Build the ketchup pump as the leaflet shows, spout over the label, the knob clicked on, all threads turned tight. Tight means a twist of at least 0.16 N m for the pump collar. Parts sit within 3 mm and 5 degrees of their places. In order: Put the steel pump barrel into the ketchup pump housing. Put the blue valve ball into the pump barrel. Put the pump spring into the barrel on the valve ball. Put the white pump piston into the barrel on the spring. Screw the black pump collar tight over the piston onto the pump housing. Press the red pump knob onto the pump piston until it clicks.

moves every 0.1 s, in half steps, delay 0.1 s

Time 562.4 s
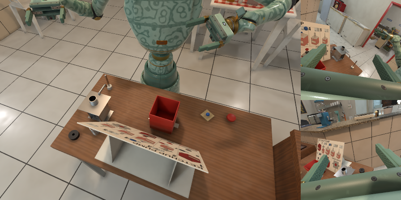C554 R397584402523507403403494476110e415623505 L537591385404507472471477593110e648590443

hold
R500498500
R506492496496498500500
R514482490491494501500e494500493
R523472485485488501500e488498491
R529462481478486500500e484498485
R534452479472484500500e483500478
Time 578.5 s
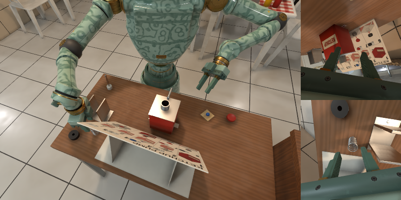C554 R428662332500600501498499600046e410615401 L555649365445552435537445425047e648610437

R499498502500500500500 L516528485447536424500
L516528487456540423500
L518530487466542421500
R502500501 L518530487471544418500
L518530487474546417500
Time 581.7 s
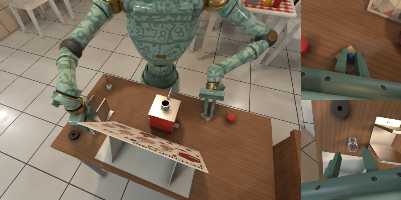C554 R428662332500600500498500600046e410615401 L567680351482561423403500522018e638622424

hold
hold
L499488502
L497472501
L484448498500502500500
L465430497500506500500
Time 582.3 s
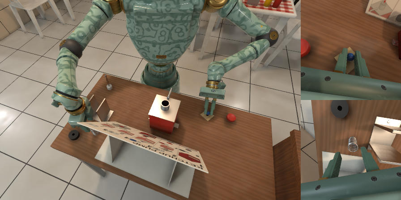C554 R428662332500600500498500600046e410615401 L566676351482562423403500523017e639621424

L445424494500508500500
L427424494500510500500
L419424493500512500500
L417426494500514500500
L415430493500514500500
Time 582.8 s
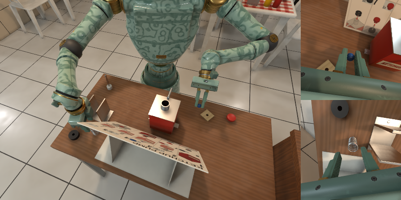C554 R428662332500600500498500600046e410615401 L549656350475562425405500531017e633620413

L413434493500512500500
L411440492500512500500
L409442491499512502500
L409446493499512502500
L417452494500510500500
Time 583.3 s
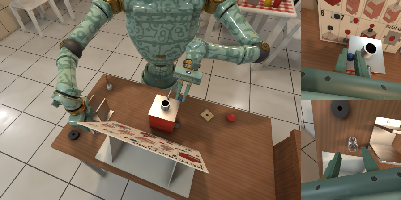C554 R428662332500600500498500600046e410615401 L524639347467561428409500542017e616620396

L438466495500508500500
L460478498499506502500
L481488499
hold
hold
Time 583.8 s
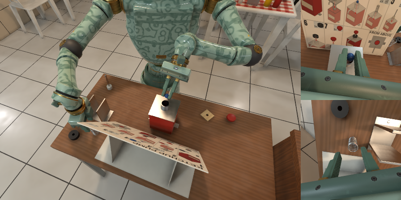C554 R428662332500600500498500600046e410615401 L512632346463561430412500547017e603617387

L501500503
hold
L497508497
L495518490
L495528490
L497532492
L500526496
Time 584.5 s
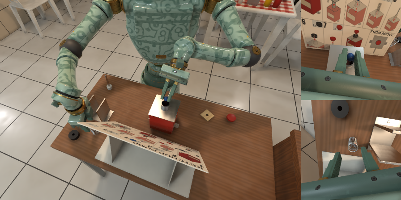C554 R428662332500600500498500600046e410615401 L511636344463561430412500547017e602619388

L501516498
L500508500
L499502502
hold
hold
